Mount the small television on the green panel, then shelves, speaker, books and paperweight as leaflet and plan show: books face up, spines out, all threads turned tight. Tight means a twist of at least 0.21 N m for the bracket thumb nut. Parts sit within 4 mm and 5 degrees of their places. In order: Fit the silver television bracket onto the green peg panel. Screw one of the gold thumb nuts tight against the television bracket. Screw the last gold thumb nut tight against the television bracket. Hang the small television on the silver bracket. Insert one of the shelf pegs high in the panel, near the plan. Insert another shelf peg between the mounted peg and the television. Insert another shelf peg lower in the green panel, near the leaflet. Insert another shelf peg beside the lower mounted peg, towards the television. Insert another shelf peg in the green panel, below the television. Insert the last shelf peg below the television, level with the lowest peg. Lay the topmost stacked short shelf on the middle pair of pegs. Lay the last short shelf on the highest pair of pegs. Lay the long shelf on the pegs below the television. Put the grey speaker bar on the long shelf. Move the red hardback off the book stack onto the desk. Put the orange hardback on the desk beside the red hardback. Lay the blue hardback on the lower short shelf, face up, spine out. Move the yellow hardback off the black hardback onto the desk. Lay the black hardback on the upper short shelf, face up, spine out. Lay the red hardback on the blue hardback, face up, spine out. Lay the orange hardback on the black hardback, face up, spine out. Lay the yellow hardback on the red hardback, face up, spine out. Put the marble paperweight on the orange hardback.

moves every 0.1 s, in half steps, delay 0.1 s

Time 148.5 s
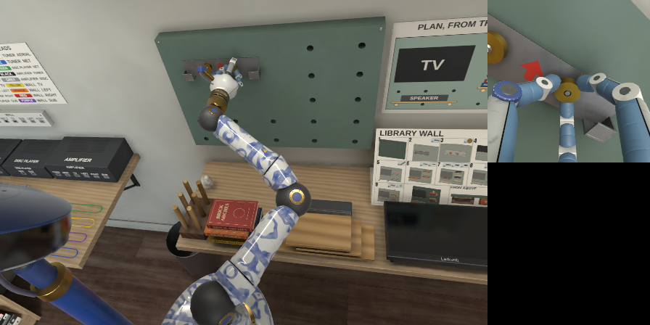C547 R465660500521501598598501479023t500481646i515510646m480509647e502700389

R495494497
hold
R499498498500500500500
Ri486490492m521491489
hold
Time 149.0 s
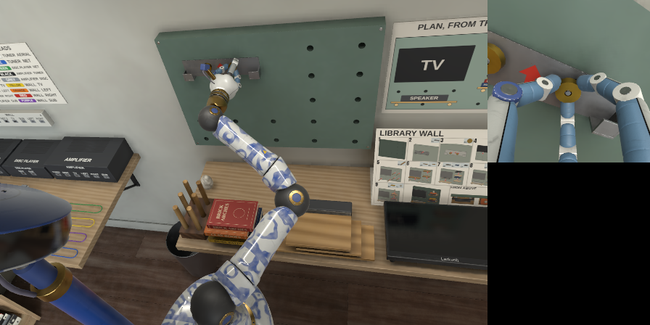C547 R465660500522501598597509478023t500482646i516510646m481509647e501702390

hold
hold
R499498498
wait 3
Rt500508496i491493495m513494494
Rt500501499i498499499m502499499
Rt500499500i501500500m499500500
Rt500499500i501501500m499501500
Rt500498500i502501500m499501500
Rt500498500i502501500m499501500
Rt500493500i507503500m496504499
Rt500493500m496505499
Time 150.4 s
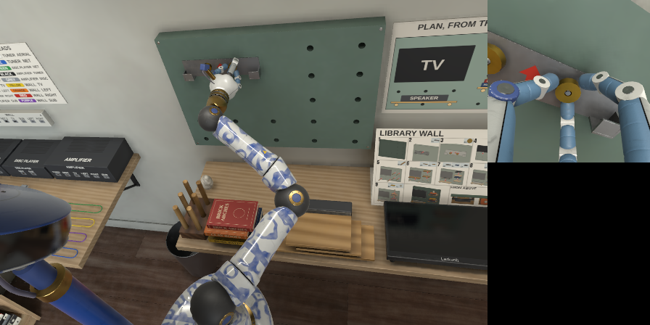C547 R465660500522501598597509479030t500478646i518511646m478511647e501702390

Ri505503500m497503499
Rm499501500
R500500500499500492500i502501500
R497498499496500470500t500499501
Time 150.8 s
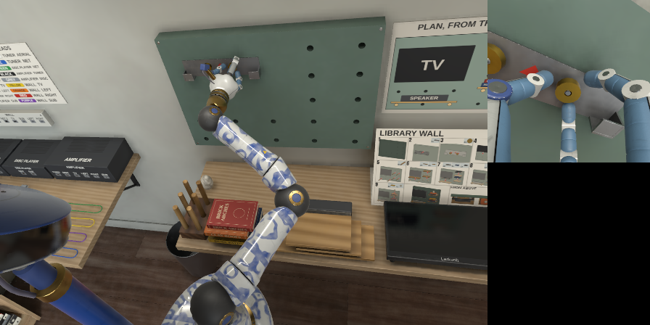C547 R465660500522501598597508479041t500472646i524514646m474514646e501702390

R495496497489500442500
R497498499481502418500
R500500500477502400500e509428463
R502500499475500394500
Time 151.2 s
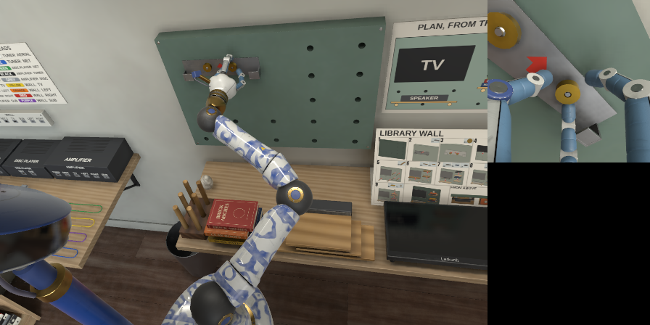C547 R464659500522499598589459479043t500471647i525515646m475514646e503693386

R501500497475500394500
R499500498475502394500
R500500500475502394500
R502500499475500392500e470424461
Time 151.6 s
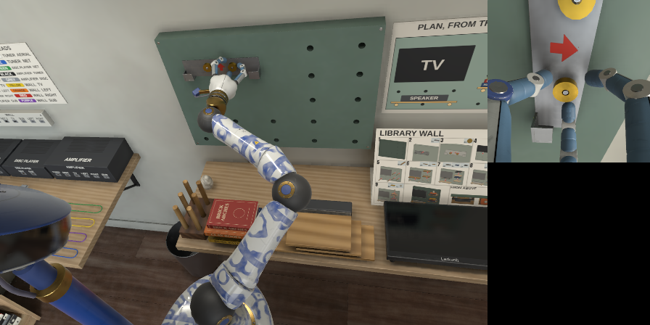C547 R464659500522498598531405492043t500471647i525515646m475514646e502675377

R502500499473500393500
R500500500475502394500
R499500498475502394500
R499500498475500394500
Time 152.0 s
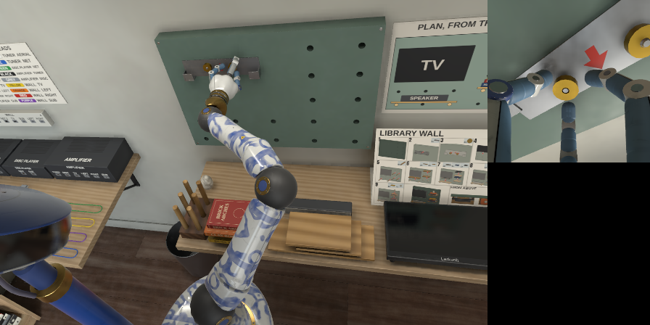C547 R464659500521498598452413509043t500471647i525515646m475514646e494659370

R502500499475500394500e446448476
R502500499475502394500
R499500498475502394500
R499498498475502394500
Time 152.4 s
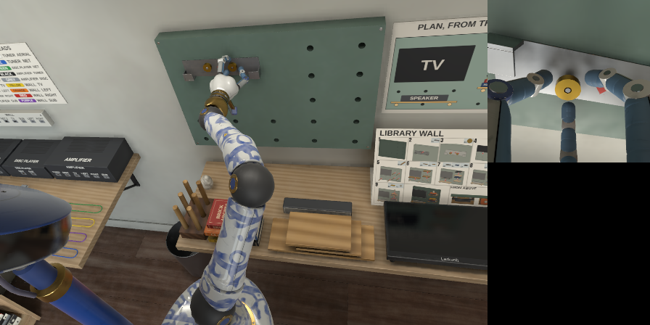C547 R464659500521499598405477520043t500471647i525515646m475514646e482647364

R502498499477502394500
R502500499477502394500
R499500498475502394500
R499498498475502394500
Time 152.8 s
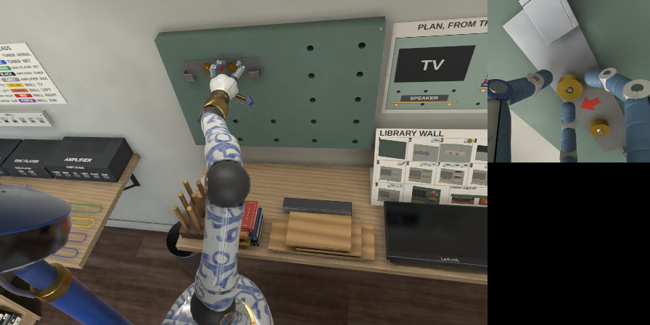C547 R464659500521499598419556518043t500471647i525515646m475514646e470641361

R500500500477502394500
R500500500477500394500
R500500500475500394500e478494497
R501498497477502392500
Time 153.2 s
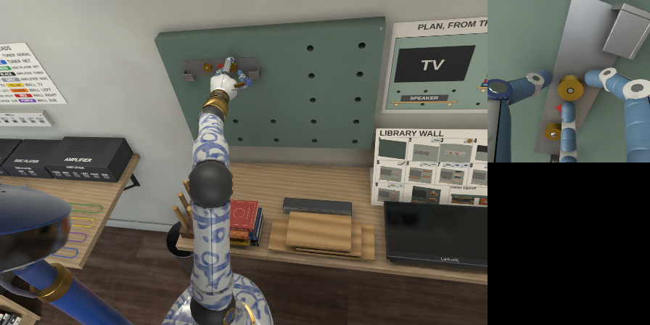C547 R464659500521499598486599504043t500471647i525515646m475514646e462638360

R502500499477502392500
R497500499477500394500
R500500500478500402500
R502498499482502415500
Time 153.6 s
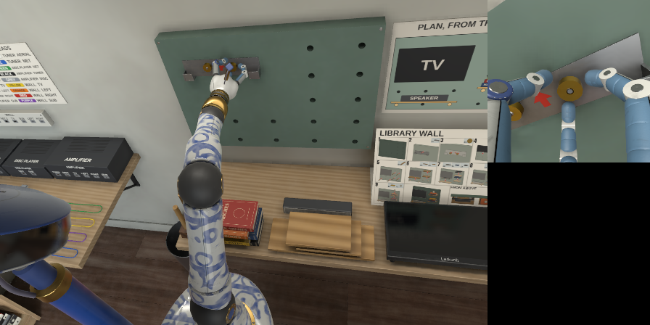C547 R464659500521499598561578488043t500471647i525515646m475514646e457637360

R500498500489502441500
R500500500492500471500
R500500500497500492500
hold
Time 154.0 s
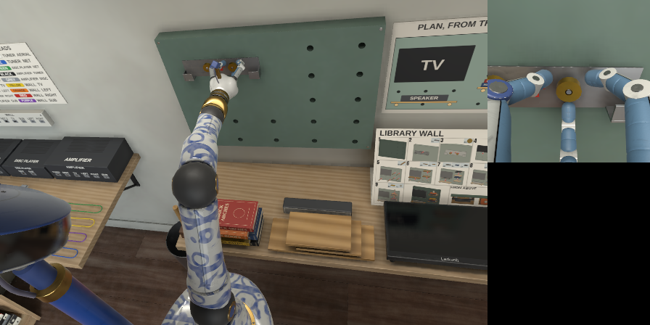C547 R464659500521499598585550482043t500471647i525515646m475514646e454637360

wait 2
Rt500503499i499500500m501500500
Rt500506499i496498500m504498500
Rt500506500
Rm504498500
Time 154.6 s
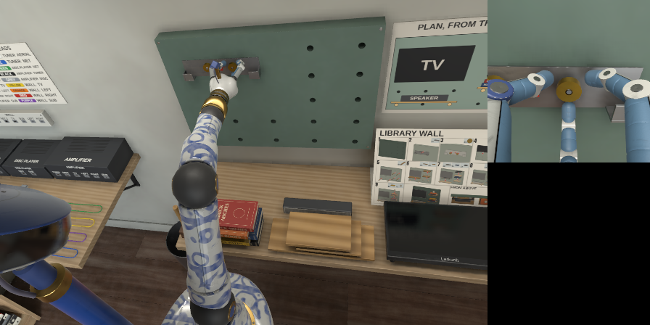C547 R464659500521499598585550482040t500473646i524514646m476514646e454637360

Rt500504500i497498500m504498500
Rt500505500i497498500m504498500
Rt500505500i497498500m499500500
Rt500505500i496498500m499500500
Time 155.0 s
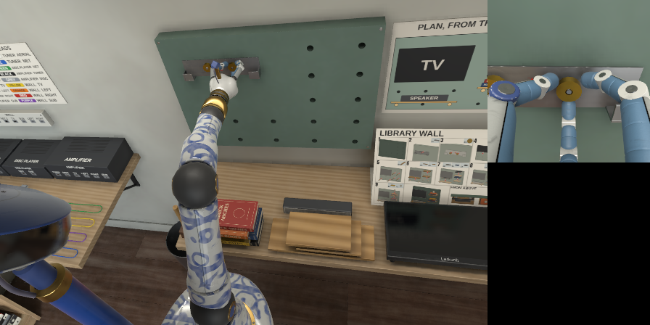C547 R464659500521499598585550482030t500479647i520512646m479512647e454637360

Rt500499500
R502500499i496498501
Rt500503499i499499500m502499499
Rt500510496i493496496m509495496
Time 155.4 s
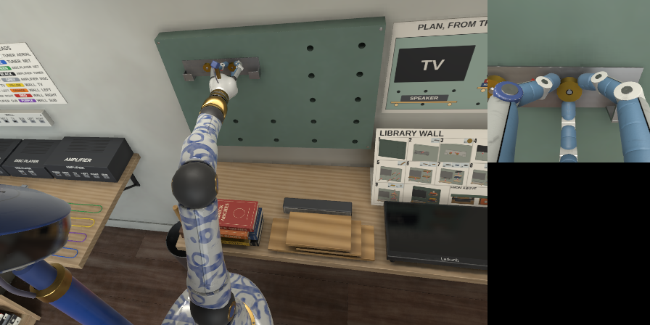C547 R464659500521499598585550482028t500479647i517510647m478512647e454637360

Rt500515494i488493493m515492493
Rm513492494
Rt500514494i487492493m514492494
R502500499504500518500t500515493i485491491m516491492
R502500499509500541500t500516492i483489490m517490491
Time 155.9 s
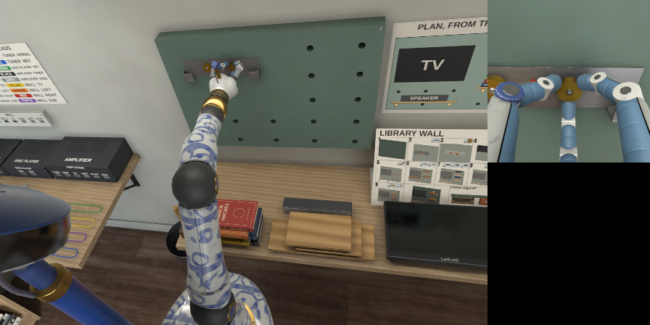C547 R464659500521499598584552482023t500482646i516510646m481511646e454637360

R502500499514500569500i483490490
R502500499520500592500m516488491
R499500498522498604500i482493491m514487492
R499502498523498608500
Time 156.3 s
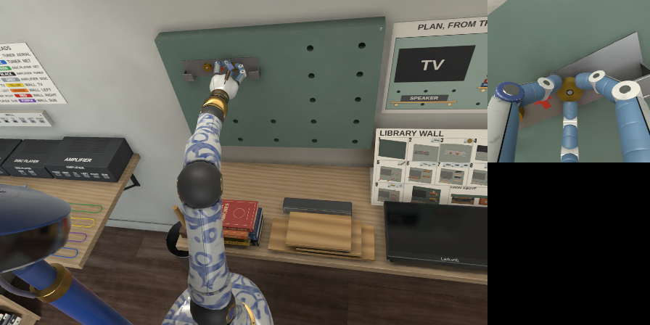C547 R464659500521499598542590492023t500483646i517507646m482513645e457638360

R497502499523500608500e530506503
R498502501523500608500i481494490m514486492
R498500501523498608500
R496500499523498606500m513485492
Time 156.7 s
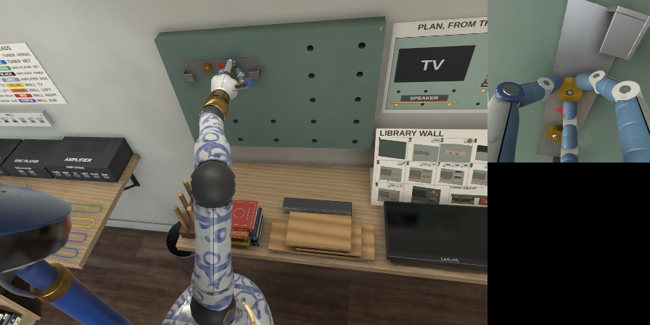C547 R465659500522499598463592509022t500483646i517508646m482512646e463639360

R494500500523498606500
R494500500525498608500
R494498500525498606500e549522509
R494498500523498606500
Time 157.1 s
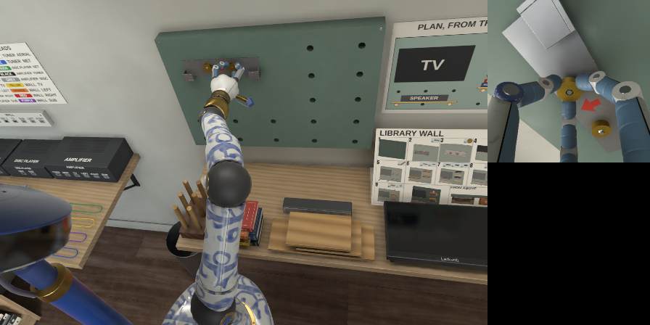C547 R465660500522499598408534521023t500482646i516508646m481511646e470641361

R494496500523498608500
R494496500525498608500
R494494500525498608500i481495491m513486492
R494494500524498606500
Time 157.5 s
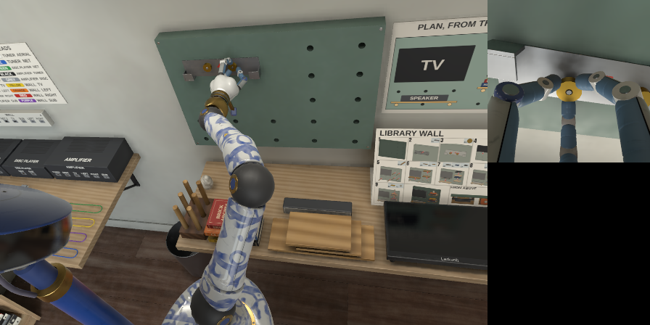C547 R465660500522500598413454519023t500482646i516508645m481510646e482647364

R496494499524498606500e564562529
R497494499525498608500
R499494498527498607500i484494491
R499494498526498605500m516490491
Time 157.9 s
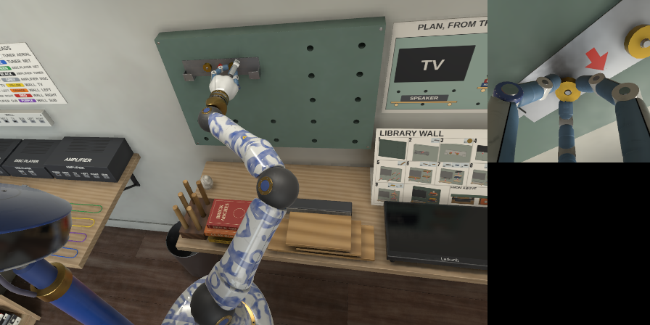C547 R464660500521500598475403506023t500481647i514509645m479507646e495660370

R499494498524498606500i486492491m517492491
R499496498525498608500
R499496498525500608500i487490492m518493492
R501496497524500606500
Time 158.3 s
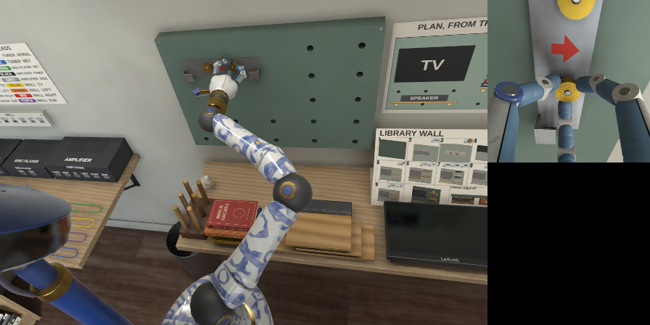C547 R464660500521500598553416489023t500481647i514510645m478508646e503676377

R501496497526498605500e504590543
R501498497526498605500
R501498497522500592500
R499498498518500572500t500517492i485493492m516488491
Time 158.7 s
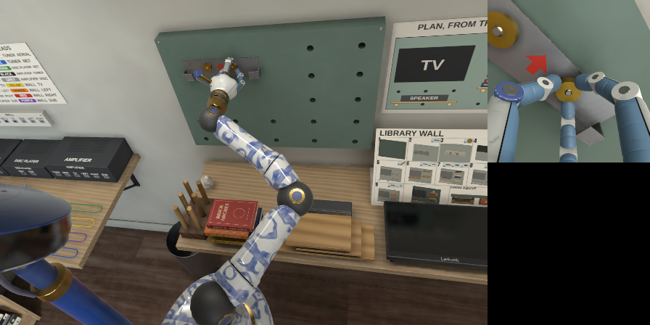C547 R465660500521500598596481480023t500482646i515507645m480511646e503695386

R499498498513500544500
hold
R499500498501500502500
hold
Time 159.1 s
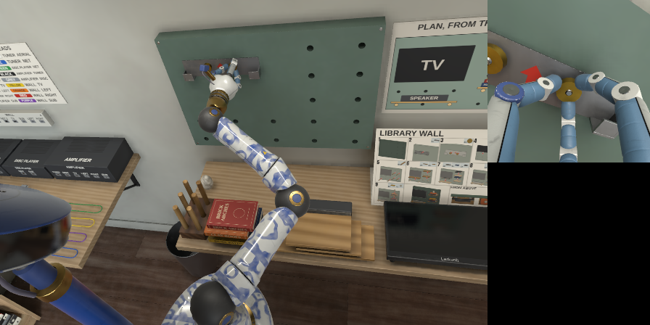C547 R465660500521499598597509479022t500482646i516508646m480511646e502702390

hold
Rt500514494i486494493m514489493
Rt500506497i494497497m506495497
Rt500499500i501500500m499500500
Rt500499500i501500500m499500500
Rt500499500i501501500m498501500
Rt500498500i501501500m498501500
Rt500495500i504503500m496502500
Rt500491499i506505500m494503500
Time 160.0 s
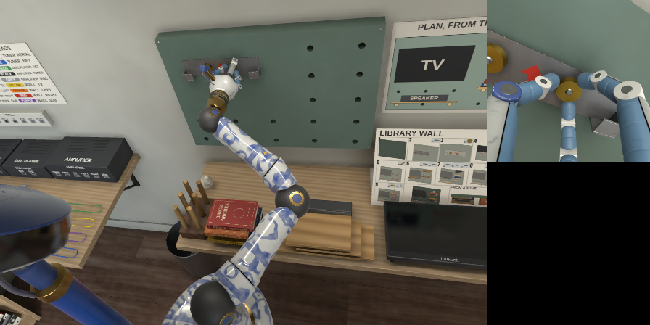C547 R465660500521499598597509479029t500479647i518509646m478512646e502702390

Ri506504500m496502500
Rt500496500i504503500m499501500
Rm501500500
R500498500496500482500
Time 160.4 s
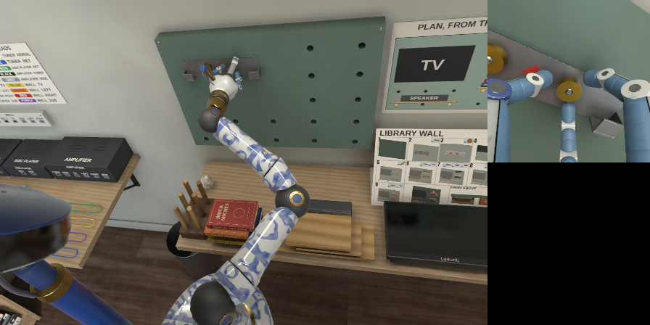C547 R465660500521499598597509479042t500471646i524513646m474515646e502702390

R500498500492500458500
R502500499485502429500
R500500500480502408500e510432467
R500502500476502396500
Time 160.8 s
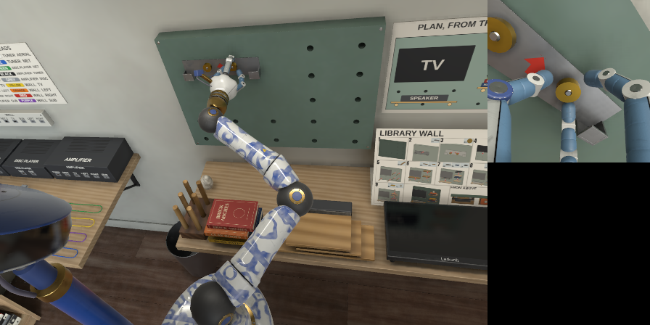C547 R465660500522499598593469479042t500471647i525514646m475514646e503695387

R500502500475502394500
R502500499475502392500e491418459
R502500499475500392500
R500500500475500394500
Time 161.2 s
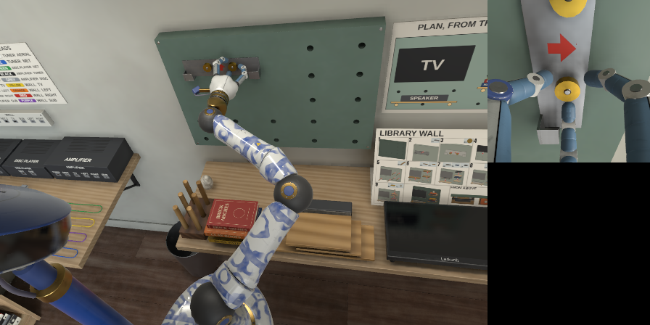C547 R465660500522498598540409490042t500471647i525514646m475514646e503678379

R499500498476502394500
R499500498475502394500
R502500499476502394500e454432469
R502500499475502394500
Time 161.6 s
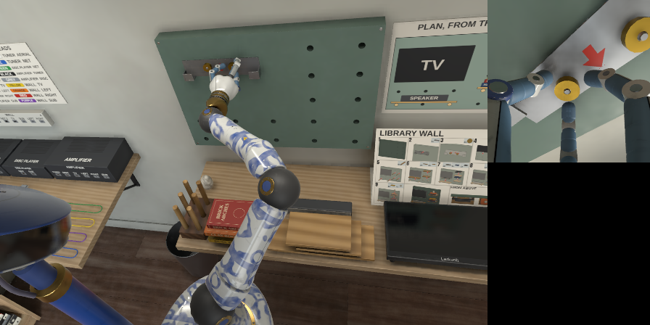C547 R465660500521498598461408507042t500471647i525514646m475514646e495661370

R500500500475502394500
R500498500475502394500
R502498499475502394500
R502500499475502392500
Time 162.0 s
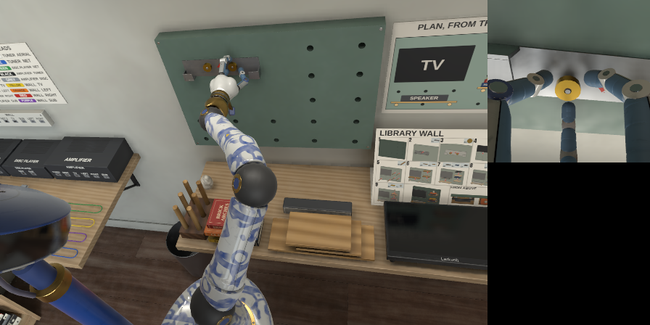C547 R465659500521498598408467519042t500471647i525514646m475514646e483649365

R499500498475502394500e448472488
R499498498475502394500
R502500499475502394500
R500500500475502394500
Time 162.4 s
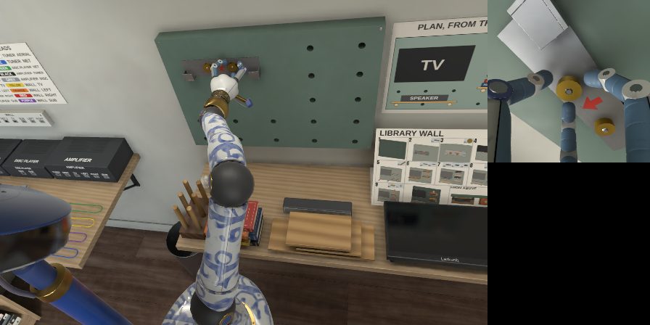C547 R465659500521499598414547519042t500471647i525514646m475514646e472642362

R500500500475500394500
R502498499477500392500
R502498499477500392500
R500500500477502394500
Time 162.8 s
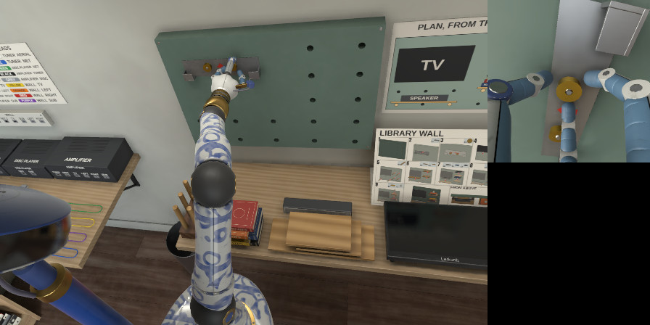C547 R465659500521499598476597506042t500471647i525514646m475514646e463639361

R500500500477502394500
R500500500477500394500
R499500498475500394500
R500500500480502408500
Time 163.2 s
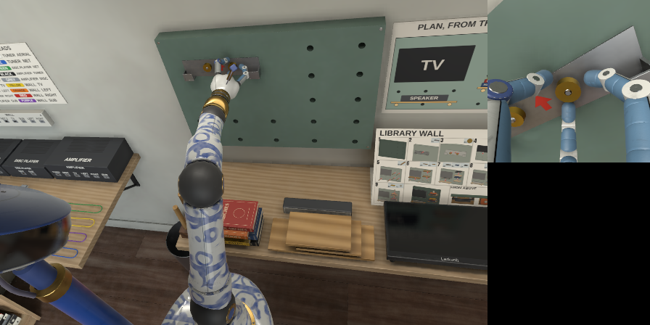C547 R465659500521499598554584489042t500471647i525514646m475514646e457638360

R500498500484500427500
R502498499490500457500
R501498497497500484500
R500500500
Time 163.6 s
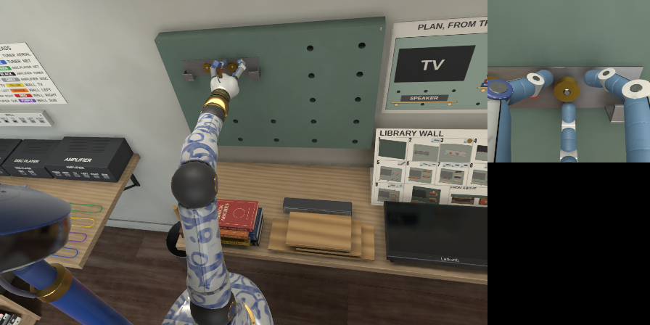C547 R465659500521500598585550482042t500471647i525514646m475514646e454637360

R500502500500500500500
R500500500t500502500i499500500m501500500
Rt500505500i496498500m504498500
Rt500505500
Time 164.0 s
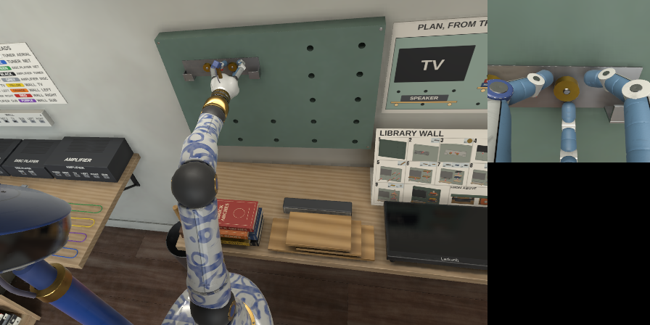C547 R465659500521499598585550482041t500472647i524514646m475514646e454637360

Rt500505500m504498500
Rt500505500i496498500m504498500
Rt500505500m504498500
R500500500t500501500i497498500m504498500
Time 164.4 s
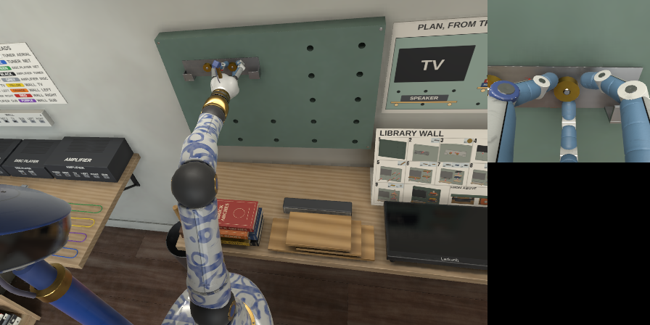C547 R465659500521499598585550482030t500478647i520512646m480512646e454637360

Ri496498500m504497500
Rm499500500
Ri496498500
Rt500503499i499499500m503498499
Rt500509497i493495496m511494496
R500500500501500502500t500513495i488493493m516491493
R500500500504500518500i487493493
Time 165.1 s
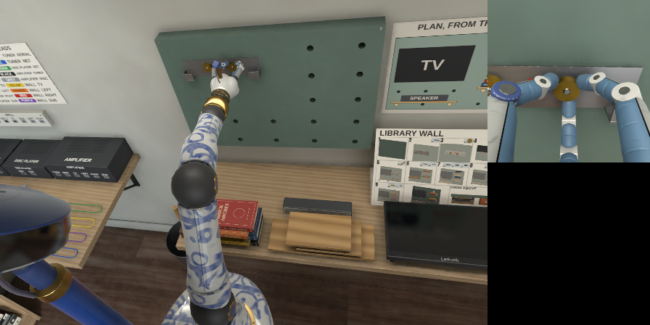C547 R465659500521499598585550482024t500479647i516509646m482511647e454637360

R500500500509500541500m513491493
R500500500514500569500
R500500500520500592500t500512495i487492493m513490493e526504502
R500500500522500604500t500513494i485491492m515488492
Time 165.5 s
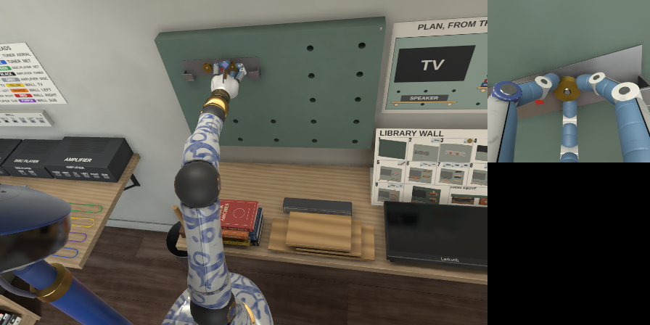C547 R465659500521500598559580488023t500480647i515509646m483511646e455637360

R500500500523500608500t500515493i483490490m516487490
R500500500523500608500m517487490
R500498500523500606500
R500498500523500606500i483489490m517486490
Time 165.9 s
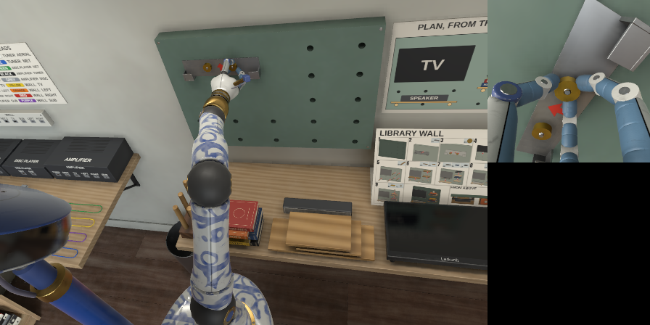C547 R465660500521500598482598504022t500480647i515509646m483511646e461639361

R500498500524500606500
R500498500524500606500
R500498500523500608500e547516508
R500498500523498608500
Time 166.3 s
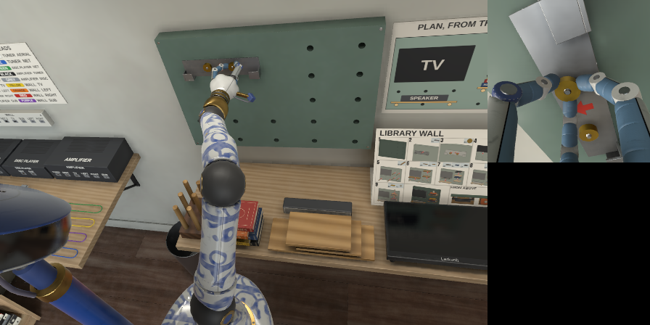C547 R464660500521500598418553518022t500480647i516509646m484511646e468640361

R502498499523498608500
R502500499524500606500
R500500500524500606500
R502500499523498606500m515485490
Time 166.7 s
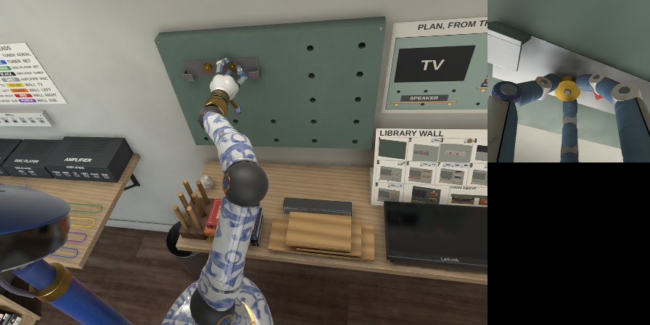C547 R464660500521500598406473521022t500480647i515509646m484511646e479646364

R502500499523498606500
R503500501523500608500
R502500499525500608500
R502502499524500606500e554576535
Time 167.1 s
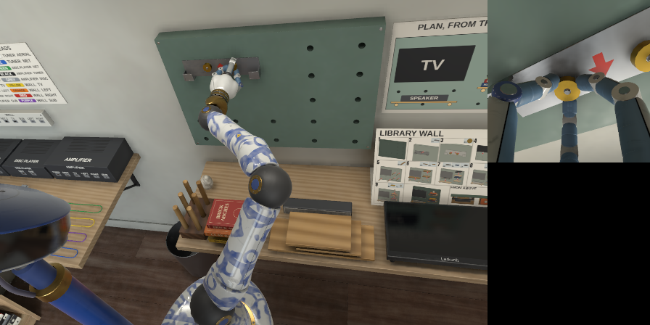C547 R465659500521500598456411510022t500480647i516509646m484511646e491655368

R502502499524498606500
R500502500524498606500
R500502500525498608500
R500502500525498608500
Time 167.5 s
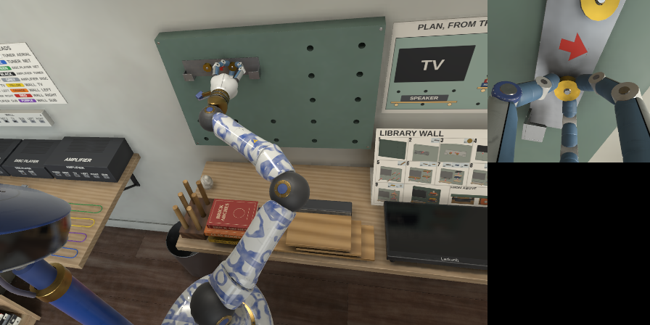C547 R465660500521500598534406492022t500480647i516508646m484511646e501672375

R500502500523498606500
R498500501523500606500
R498500501525500606500e494588544
R497502499522500592500
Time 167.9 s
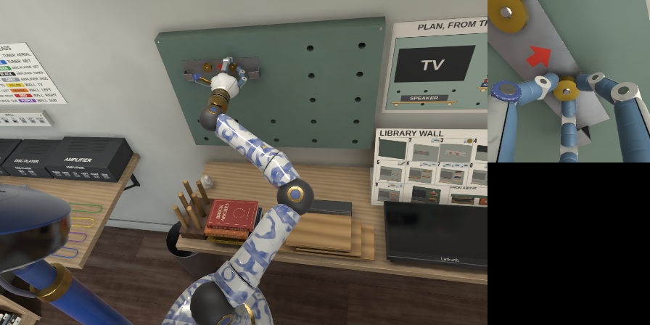C547 R465660500521501598591463480022t500479647i515508646m483510646e504689384

R497500499518500572500
R496500499513500544500
R496500499
Rt501512494i488492493m511488493
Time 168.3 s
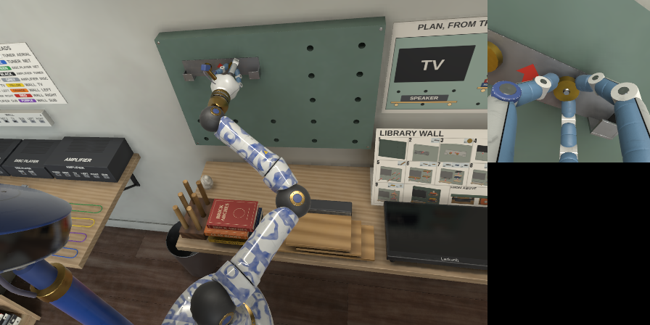C547 R466660501521500598597509479022t500479647i515508646m483510646e502701390

Rt501511495i490493494m510489494
Rt501511495m510491494
Rt500505499i496497498m504496498
Rt500499500i499500500m501500500
Ri501500500m499500500
Rt500498500i501500500m499500500
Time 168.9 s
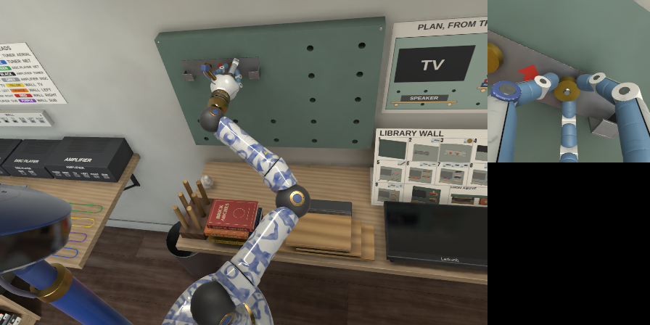C547 R465660500521499598597509479025t500478647i516510646m482511647e502702390

Rt500498500i502500499m498500499
Rt500495500i504502499m497501499
Rt500494500i509504500m493503500
hold
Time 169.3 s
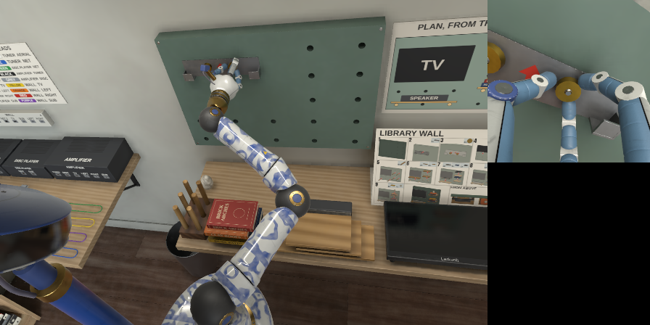C547 R465660500521499598597508479032t500474647i519511646m479512646e502702390

Ri505503501m496502500
Rm499501500
R500500500494500483500
R500500500491500459500
